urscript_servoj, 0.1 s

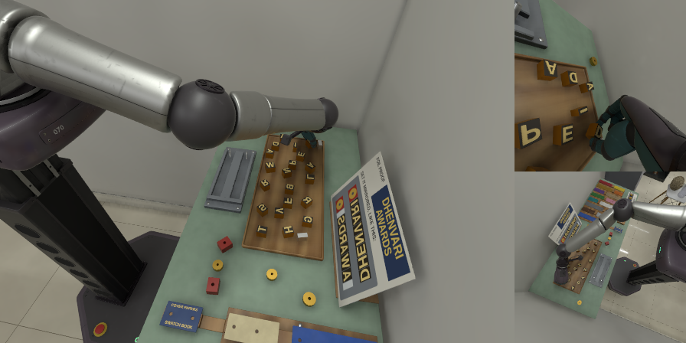R joints -1 107 73 50 -47 42 -109, 575 399 40, 33 24 -91, -60 80 0, 11, tips 15 27 125, 16 63 126, 6 44 69, -10 40 61, -21 40 55. Torso joints 867. Base. Camera 546 -294 610, -14 67 -73, 98 22 1
servoj([-0.0186, 1.8721, 1.2754, 0.8640, -0.8275, 0.7329, -1.9062])
rq_move(226)
set_thumb([0.015, 0.027, 0.125])
set_index([0.016, 0.063, 0.126])
set_middle([0.006, 0.044, 0.069])
set_ring([-0.010, 0.040, 0.061])
set_little([-0.021, 0.040, 0.055])
set_torso([0.867])
set_base([0.000, 0.000, 0.0000])

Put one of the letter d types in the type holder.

servoj([0.0633, 1.8178, 1.2648, 0.9932, -0.8427, 0.7678, -1.8961])
rq_move(255)
set_thumb([0.016, 0.038, 0.123])
set_index([0.017, 0.053, 0.123])
set_middle([0.006, 0.044, 0.066])
set_ring([-0.010, 0.040, 0.058])
set_little([-0.021, 0.040, 0.053])
set_base([0.000, 0.000, -0.0001])
